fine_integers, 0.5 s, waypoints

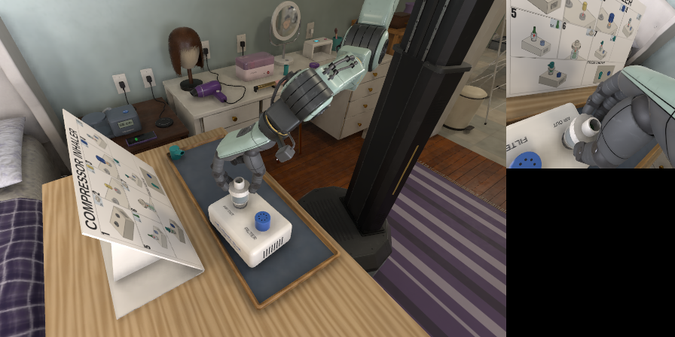R 610 378 144, 1 1 -100, 88 -48 0, 42, tips 19 25 148, 31 85 150, 8 86 149, -13 52 68. Camera 659 808 574, -14 -74 -66, -98 19 0
60959,37752,14393,-26959,-16034,-138,4176,1907,2478,14849,3081,8548,14956,801,8580,14947,-1337,5212,6760

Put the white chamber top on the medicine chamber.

60959,37820,14298,-30255,-8430,0,2728,2153,4096,14543,2964,7738,14789,791,7868,14757,-1336,5220,6763
